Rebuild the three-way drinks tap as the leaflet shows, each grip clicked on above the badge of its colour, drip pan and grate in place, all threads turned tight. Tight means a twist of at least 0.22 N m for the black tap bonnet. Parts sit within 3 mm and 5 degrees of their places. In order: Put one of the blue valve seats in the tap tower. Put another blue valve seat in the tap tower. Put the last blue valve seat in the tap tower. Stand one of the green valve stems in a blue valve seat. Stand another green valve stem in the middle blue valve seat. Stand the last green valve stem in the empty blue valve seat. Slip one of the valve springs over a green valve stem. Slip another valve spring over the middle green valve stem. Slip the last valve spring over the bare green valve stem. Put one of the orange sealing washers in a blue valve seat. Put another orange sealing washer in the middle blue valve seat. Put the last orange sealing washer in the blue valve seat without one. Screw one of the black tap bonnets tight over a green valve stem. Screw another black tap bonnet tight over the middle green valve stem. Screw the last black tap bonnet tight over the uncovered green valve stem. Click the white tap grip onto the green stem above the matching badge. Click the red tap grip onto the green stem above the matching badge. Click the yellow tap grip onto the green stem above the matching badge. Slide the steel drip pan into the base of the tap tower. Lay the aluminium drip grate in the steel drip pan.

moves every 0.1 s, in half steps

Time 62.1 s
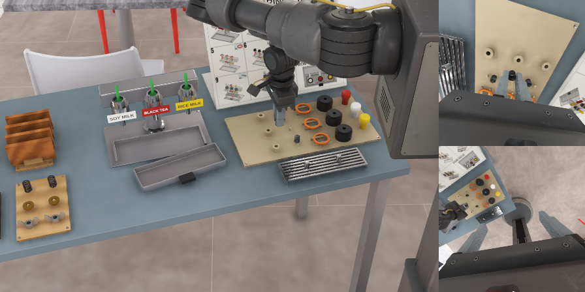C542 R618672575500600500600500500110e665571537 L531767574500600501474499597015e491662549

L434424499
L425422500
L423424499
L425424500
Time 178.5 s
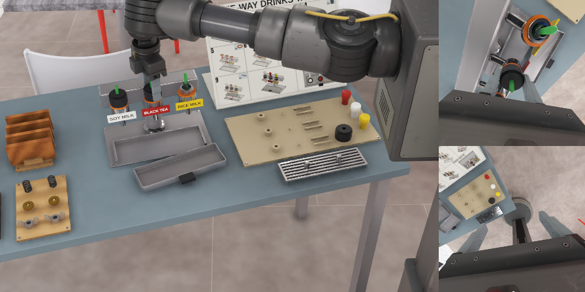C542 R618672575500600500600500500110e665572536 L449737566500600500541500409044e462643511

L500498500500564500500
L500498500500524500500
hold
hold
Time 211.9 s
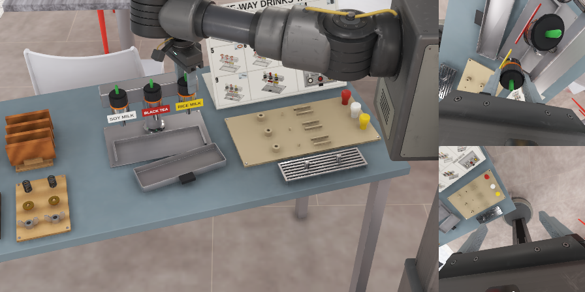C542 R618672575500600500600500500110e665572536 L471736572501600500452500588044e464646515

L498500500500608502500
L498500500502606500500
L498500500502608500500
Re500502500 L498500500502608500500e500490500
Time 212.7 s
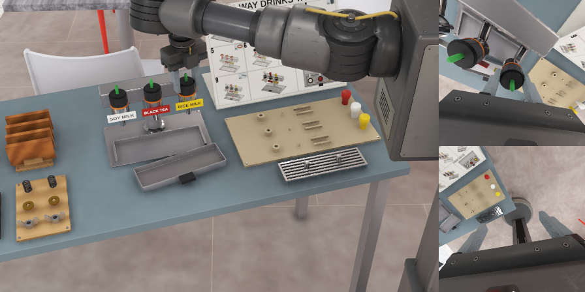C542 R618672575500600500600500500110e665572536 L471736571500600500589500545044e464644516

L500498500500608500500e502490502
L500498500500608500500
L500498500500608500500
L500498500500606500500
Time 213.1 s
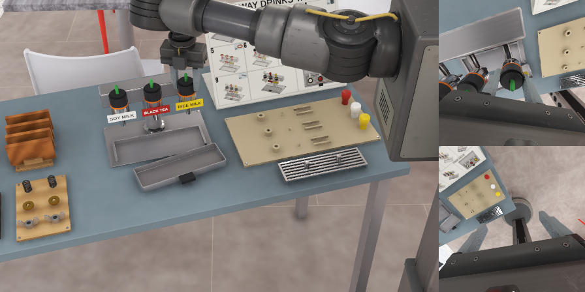C542 R618672575500600500600500500110e665572536 L471736571500600500594500467044e464643516

L500498500500608500500e503488505
L500498500500608500500
L500498500500606500500
L500498500500606500500
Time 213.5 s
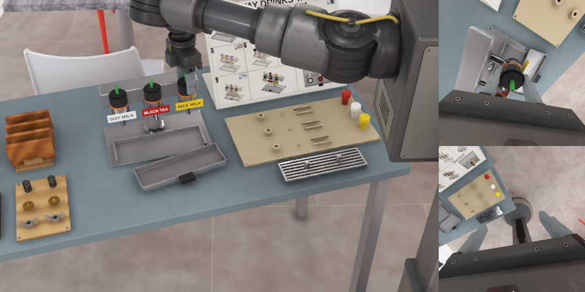C542 R618672575500600500600500500110e665572536 L471736571500600500541500409044e465641517

L500498500500608500500
L500498500500582500500
L500498500500540500500
hold
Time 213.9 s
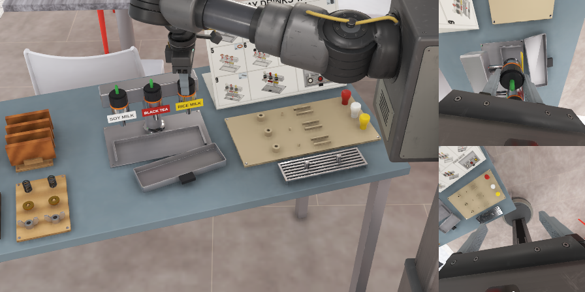C542 R618672575500600500600500500110e665572536 L471736572500600500494500400044e465640517

hold
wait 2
L500498500502500500510
Le500492500
L500498500500500500500
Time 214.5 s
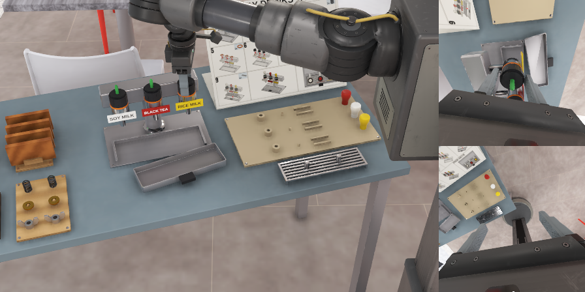C542 R618672575500600500600500500110e665572536 L471736572500600501494501400054e465640517

hold
L500502498500476500500
L500498498500434500500
L500500498500406500500
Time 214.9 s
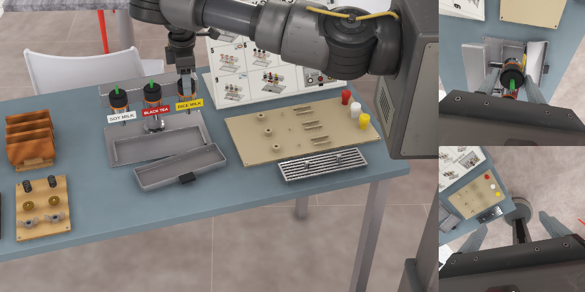C542 R618672575500600500600500500110e665571537 L471736572500600500525500403054e465640517

L502500500500396500500
L502500500500394500500
L500498500500394500500
L500498500500396500500
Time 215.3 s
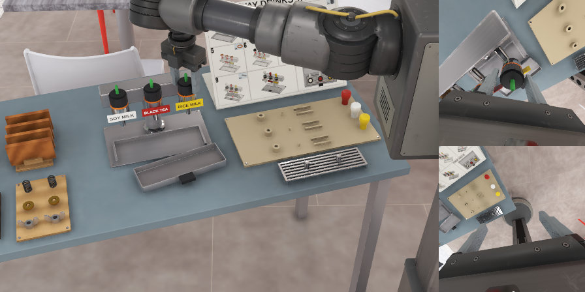C542 R618672575500600500600500500110e665571537 L471736571500600500587500450054e465642516

L500500500500396500500e498500498
L500500500500396500500
L502498500500396500500
L502498500500398500500
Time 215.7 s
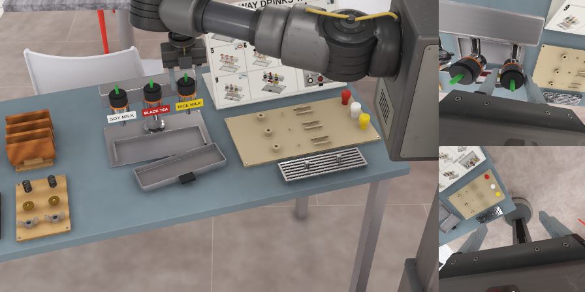C542 R618672575500600500600500500110e665572536 L471736572500600500597500526054e464643516

L500500498500396500500
L500500500500396500500
L500500500500394500500e498500500
L500500500500394500500
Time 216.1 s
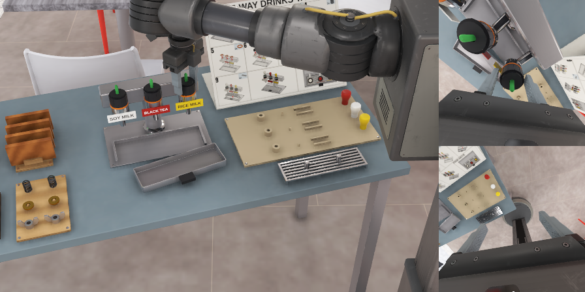C542 R618672575500600500600500500110e665572536 L471736572500600500550500587054e464644516

L500500500500396500500
L500500498500398500500
L500498500500396500500
L500500500500396500500
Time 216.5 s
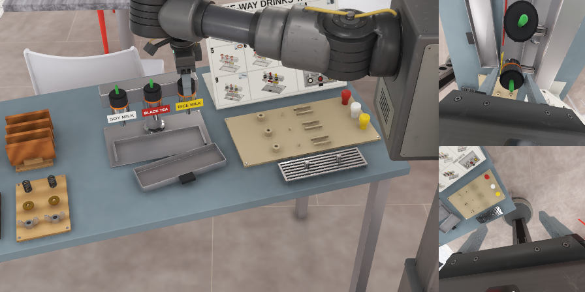C542 R618672575500600500600500500110e665572536 L471736572500600500474500596054e464646515

L502500500500396500500e500500500
L502500498500398500500
L502498500500396498500
L500498500500394498500
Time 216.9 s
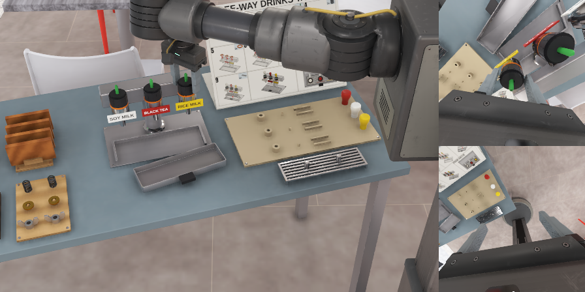C542 R618672575500600500600500500110e665572536 L471736572500600500414500550054e464647515

L500500500500396500500
L500500500500420500460
L500502500500460500460
L500502500500490500460
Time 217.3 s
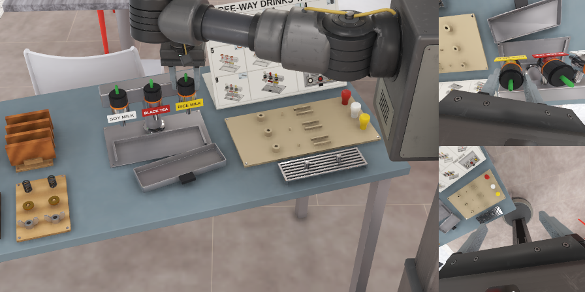C542 R618672575500600500600500500110e665572536 L471736572500600500400500505045e464648515

L502502500500500500460
L500502500500524500490
L500502500500568500490e499490504
L500502500500598500490
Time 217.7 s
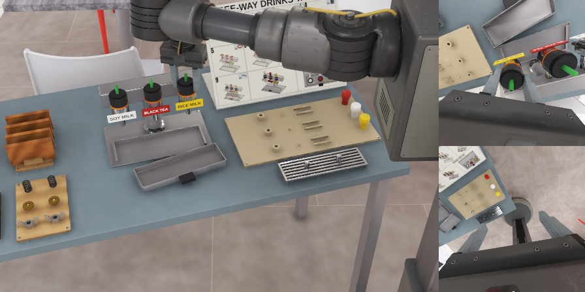C542 R618672575500600500600500500110e665572536 L471736572500600500407500537044e464647515

L500502500500608502500
L498502500500608502500
L498502500500610500500
L498500500502610500500
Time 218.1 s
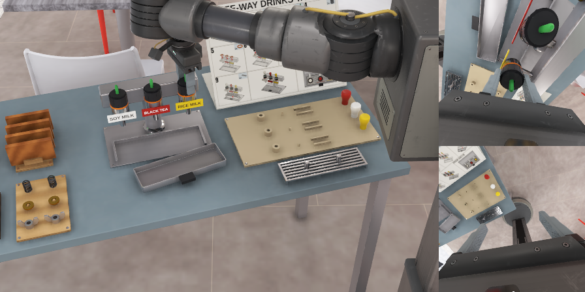C542 R618672575500600500600500500110e665572536 L471736572501600500462500593044e464647515

Re500500500 L498500500502606500500e500490500
L498500500502608502500
L498500500502608502500
L498500500502608500500
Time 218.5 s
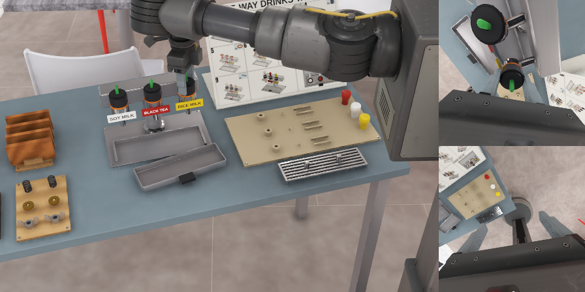C542 R618672575500600500600500500110e665572536 L471736571500600500541500591044e464645516

L500500500502606500500
L500500500502608500500e498490498
L500500500502608500500
L500500500502606500500
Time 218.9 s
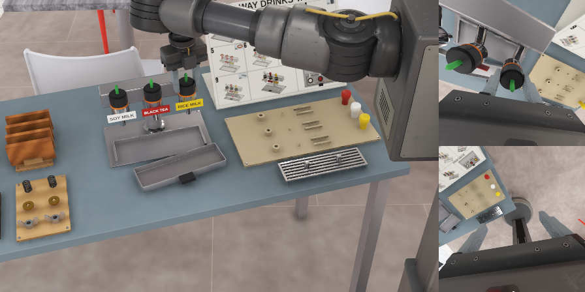C542 R618672575500600500600500500110e665572536 L471736571500600500594500534044e464644516

L500500500500608500500
L500500500500584500500
L500500500500540500500
L500500500500514500500
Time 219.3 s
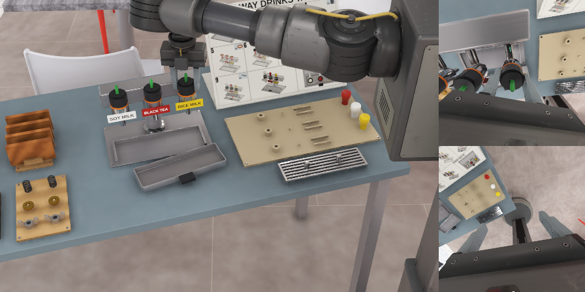C542 R618672575500600500600500500110e665572536 L471736571500600500599500488044e464643516

hold
hold
L500500500500506500510
hold
L500500500500504500500
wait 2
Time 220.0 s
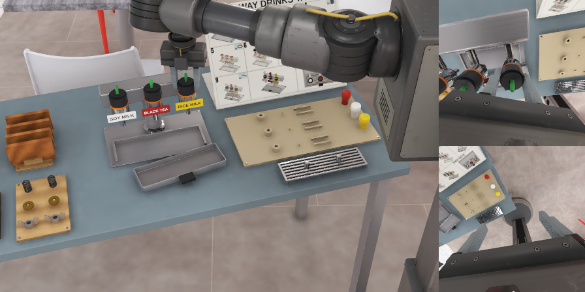C542 R618672575500600500600500500110e665572536 L471736572500600500599500488044e464643516

hold
hold
hold
L500486500
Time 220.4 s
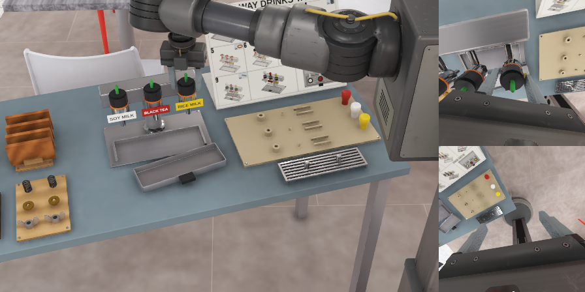C542 R618672575500600500600500500110e665572536 L471737572500600500599500486054e464643516

L500462500e501480496
L502442498
L508428499
L532440503
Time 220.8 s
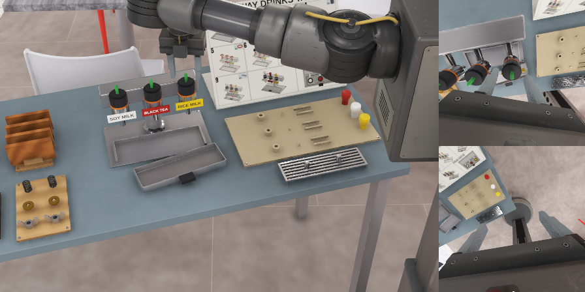C542 R618672575500600500600500500110e665572536 L471725572500600501599500486054e464639514

L572472506500496500500
L596502510498488500500e517488537
L595518513498476500500e522490546
L587524514500468500500
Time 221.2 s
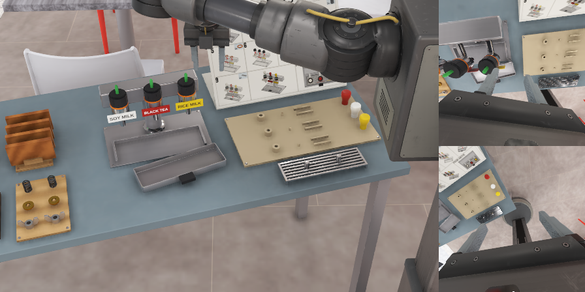C542 R618672575500600500600500500110e665572536 L489723574500600500600500495054e467636520

L577526513500464500500
L571522512500464498497
L569522512500462498500
L569524514500462498500
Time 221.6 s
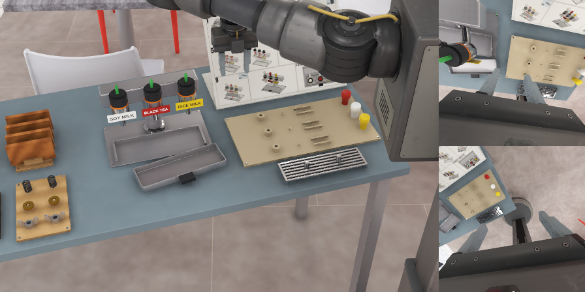C542 R618672575500600500600500500110e665572536 L505729576500600500597500523051e472638530

L569524514500464500500
L571524514500464500500
L571524514500464500500e536506547
L569522512500462500500
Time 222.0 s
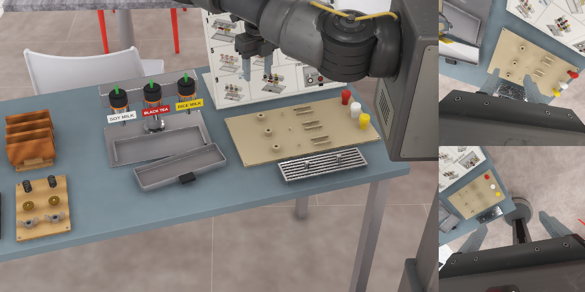C542 R618672575500600500600500500110e665572536 L520734580500600500587500549051e480641541

L569522512500462500500
L569524512500462498500
L569524514500464498500
L569522514500464500497
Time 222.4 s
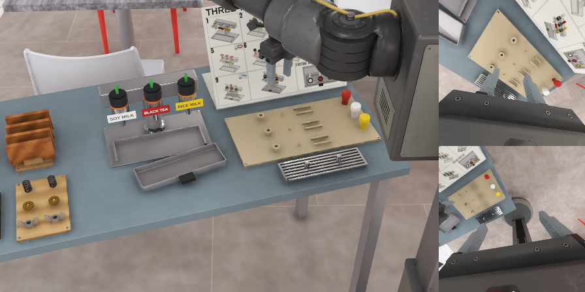C542 R618672575500600500600500500110e665572536 L535739582500600500570500571051e490645550

L571522514500462500497
L569524512500464500500
L569524512502464500500
L569524512502464500500e558520534
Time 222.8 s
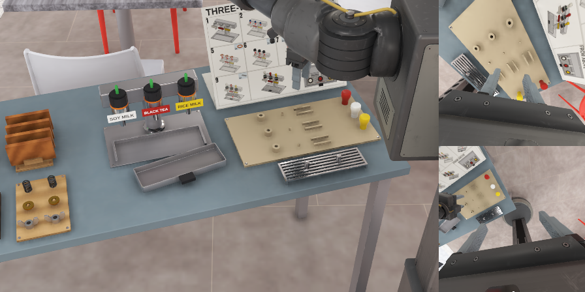C542 R618672575500600500600500500110e665572536 L550744585500600500548500588048e502650559

L569524512500464500500e558520530
L569522514500462498500e561524529
L569522514500462498500
L569524512500464500500
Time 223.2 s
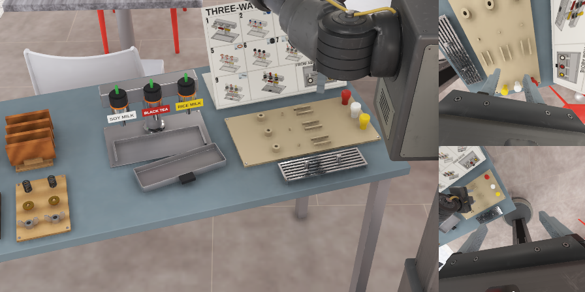C542 R618672575500600500600500500110e665572536 L565750588500600500522500598048e515655565

L571522514500464500500
L571524512500464500497
L569524512502464500500
L567528512502464500500
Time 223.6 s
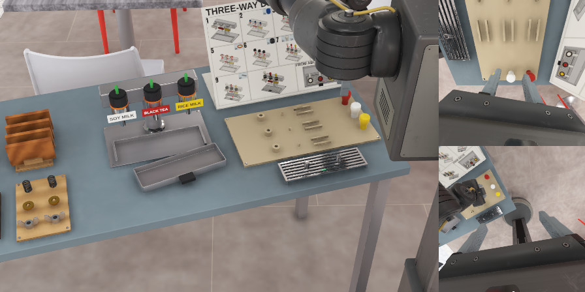C542 R618672575500600500600500500110e665572536 L580755591500600500494500600045e529661569

L563532513500466500500
L549536511500474500500
L528540504502486498500
L510532501502494498500
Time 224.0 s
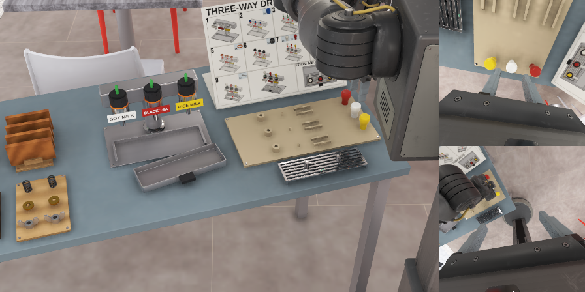C542 R618672575500600500600500500110e665572536 L590763593500600500475500597045e540668570

L500516500
hold
hold
hold
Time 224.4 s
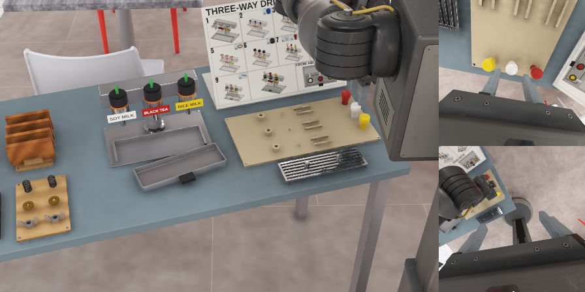C542 R618672575500600500600500500110e665572536 L590765593500600501475500597045e541670570

hold
L498514500
L496528497
L498536498e510516497
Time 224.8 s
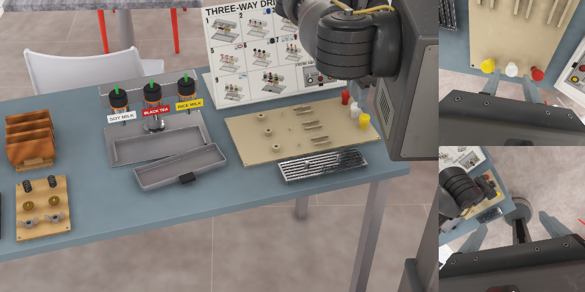C542 R618672575500600500600500500110e665572536 L590768593500600500474500597045e541672569

L500536500
L500532500
L500526498
L500514500
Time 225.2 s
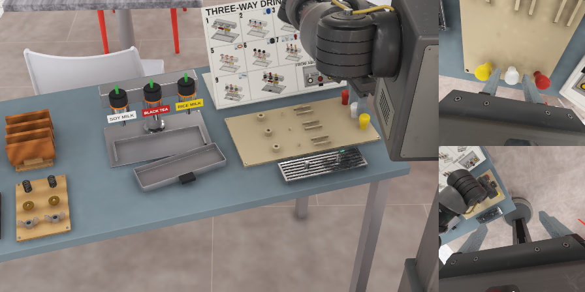C542 R618672575500600500600500500110e665572536 L590775593500600500475500597045e543675568

hold
L500500500
L500500498500500500460
L500500500500500500460
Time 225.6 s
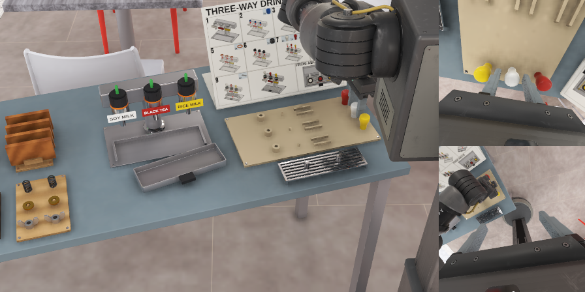C542 R618672575500600500600500500110e665572536 L590776593500600500475500597045e543676568

L500500500500500500460
L500500500500500500460
hold
hold
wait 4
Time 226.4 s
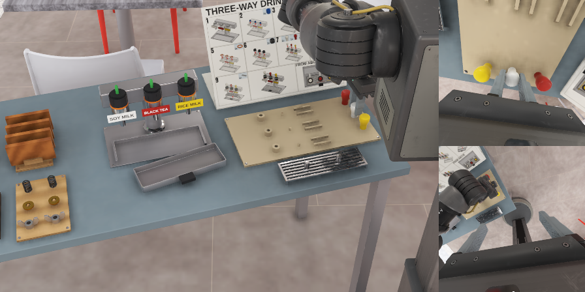C542 R618672575500600500600500500110e665572536 L590776593500600500475500597027e543676568

L498476500
L488452498
L461440492
L431444486
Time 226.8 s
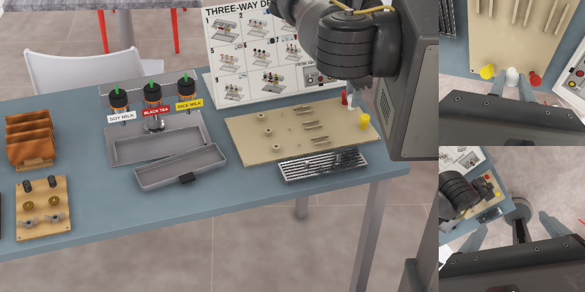C542 R618672575500600500600500500110e665572536 L585766592500600501475499597027e537671569

L411448485
L404452482e404458482
L404454482
L406454483
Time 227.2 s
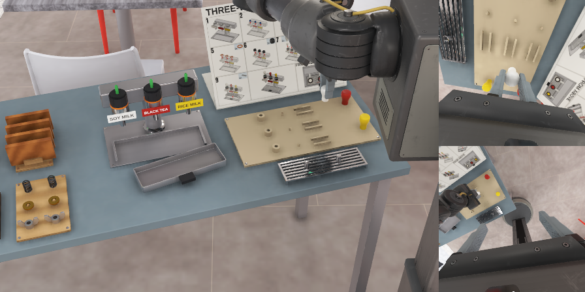C542 R618672575500600500600500500110e665572536 L564755588501600501475499597027e517662565

L406452483
L406452483e419458462
L404454482e425440461
L406454483
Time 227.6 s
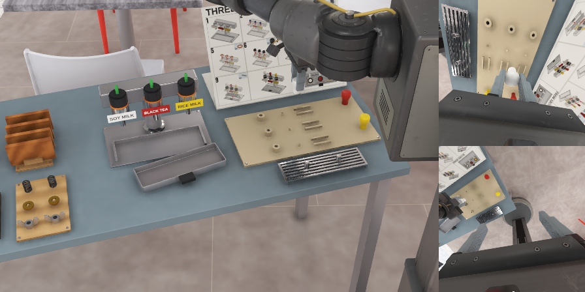C542 R618672575500600500600500500110e665572536 L543745585500600501475499597027e498652557

L407452483
L406454483
Re500500502 L403454484e438464441
L403452484e448450442
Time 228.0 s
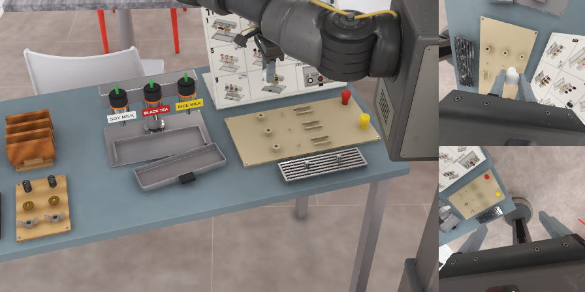C542 R618672575500600500600500500110e665572536 L523735581501600501475500597027e483644544

L406452483e452456441
L406454483e452470437
L406454483e458468438
L406454483e466468441
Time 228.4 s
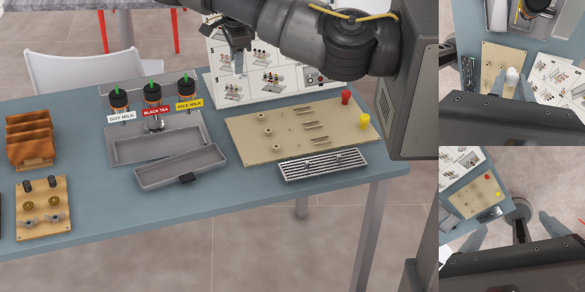C542 R618672575500600500600500500110e665572536 L502725577501600501475500597027e472636530

L405456485
L404458482
L402468480
L398480477
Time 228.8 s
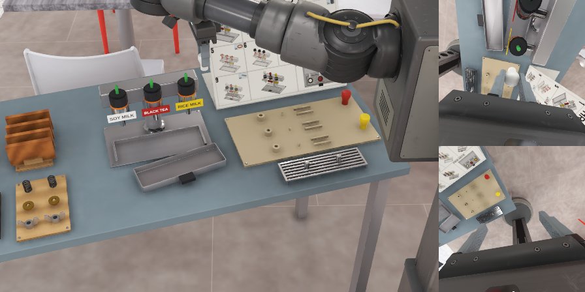C542 R618672575500600500600500500110e666572536 L481717573501600501475500597027e466634517

L396492475
L396498475
L394500475e488504470
L394500475e493500481
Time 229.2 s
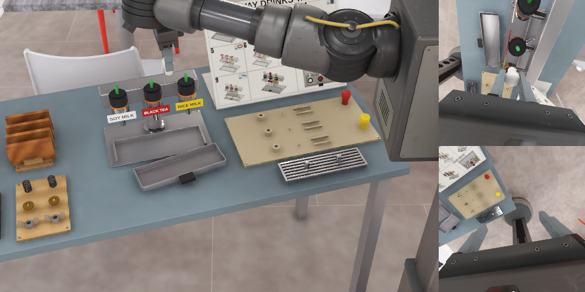C542 R618672575500600500600500500110e666572536 L458716567501600500475500597027e462636509

L394500477
L396502475
L398502475
L408500479
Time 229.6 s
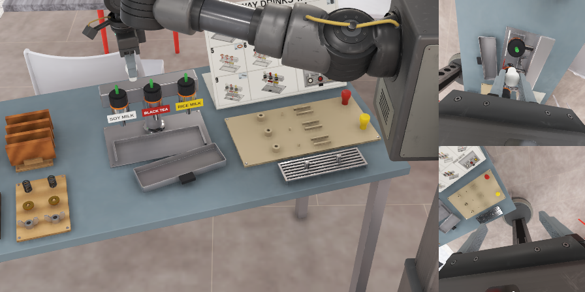C542 R618672575500600500600500500110e665572536 L436717562502600501475500597027e462636508

L429506486
L455510492
L478508497
hold
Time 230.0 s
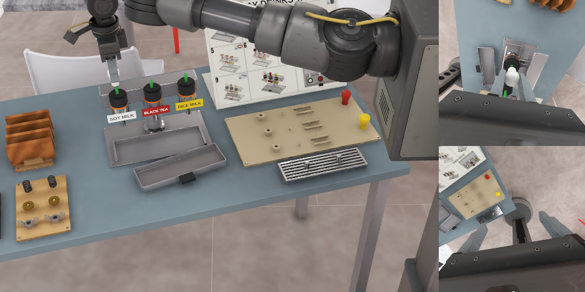C542 R618672575500600500600500500110e665572536 L427718560501600501475500597027e463637513

hold
hold
hold
L502504498
L502510498
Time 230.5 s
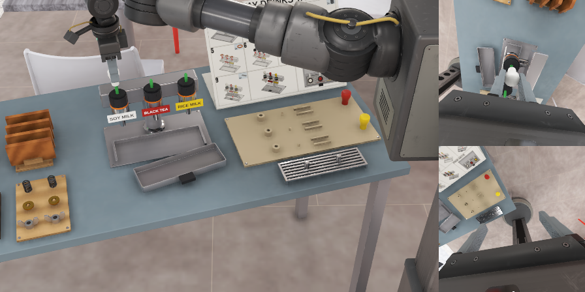C542 R618672575500600500600500500110e665572536 L428719560500600501475500597027e463637513

L502514498
L502516500
L500516500
L500514500
